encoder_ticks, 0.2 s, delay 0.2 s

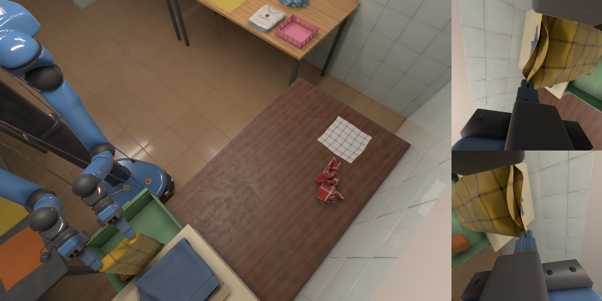R joints -19 28 109 -14 -79 -77, 695 -63 417, 86 4 -51, 51 0 86, 2. L joints -18 28 109 -13 -79 -78, 695 73 417, 86 -4 -51, -52 0 -86, 2. Torso joints 747. Base. Camera 1028 303 1232, -35 24 -90, 70 71 -8
1833,2363,3287,1884,1155,1168,2,1848,2361,3292,1898,1149,1159,2,747,0,0,2048

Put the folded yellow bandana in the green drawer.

1841,2357,3237,1894,1176,1175,3,1852,2351,3245,1904,1177,1167,4,747,0,0,2048
